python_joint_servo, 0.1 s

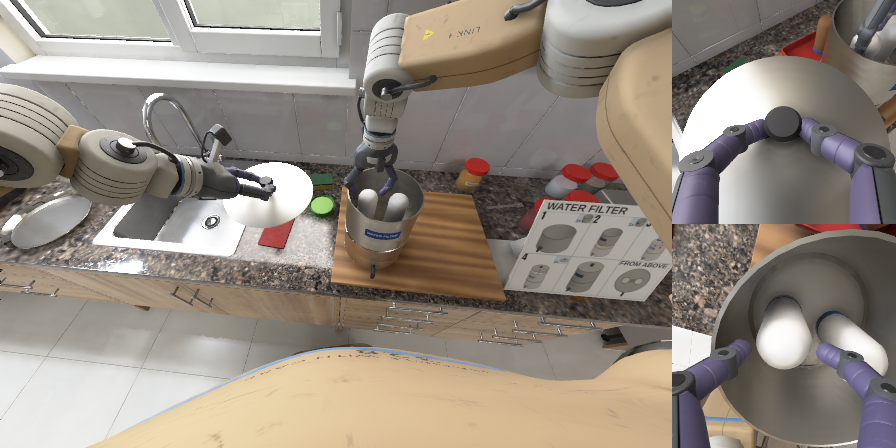R joints 113 1 -129 72 -60 33 -111, 467 -138 294, 0 -1 -100, 5 -100 1, 53, tips 0 -35 146, 0 35 147. L joints 79 42 -68 124 -64 -24 -156, 447 101 371, 51 -54 -67, -72 -69 0, 20, tips 0 18 145, 0 -18 145. Torso joints 709. Base. Head -7 54. Camera 89 -7 708, 58 -7 -82, -12 -99 0
right.servo_j([1.970, 0.016, -2.254, 1.251, -1.039, 0.573, -1.942])
right.gripper.move(0.053)
right.move_thumb(0.000, -0.035, 0.146)
right.move_index(0.000, 0.035, 0.147)
left.servo_j([1.373, 0.734, -1.193, 2.163, -1.112, -0.422, -2.716])
left.gripper.move(0.020)
left.move_thumb(0.000, 0.018, 0.145)
left.move_index(0.000, -0.018, 0.145)
torso.move(0.709)
base.move(0.000, 0.000, 0.000)
head.move(-0.120, 0.949)

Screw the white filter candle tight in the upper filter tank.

right.servo_j([1.971, 0.007, -2.291, 1.259, -0.989, 0.581, -2.403])
right.gripper.move(0.052)
right.move_index(0.000, 0.034, 0.147)
left.servo_j([1.371, 0.735, -1.193, 2.163, -1.110, -0.424, -2.718])
left.gripper.move(0.005)
left.move_thumb(0.000, -0.010, 0.132)
left.move_index(0.000, 0.023, 0.120)
